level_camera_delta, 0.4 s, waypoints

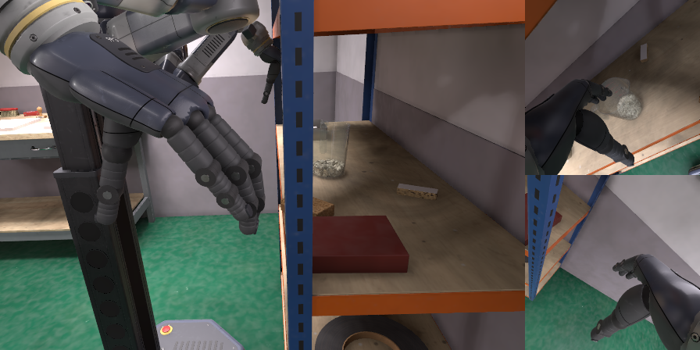R -76 124 254, 0 100 0, 100 0 -2, 96, tips 15 -12 123, 21 106 124, 4 106 125, -13 107 122, -28 104 102. L 58 147 936, 0 100 0, -100 0 2, 96, tips 15 12 123, 21 -106 124, 4 -106 125, -13 -107 122, -28 -104 102. Camera 376, -2 36 93, 100 5 0

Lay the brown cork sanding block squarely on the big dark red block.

R489517497500500502488t500511501i500493501m500488500r500488500l500491505 L496509519500498497500
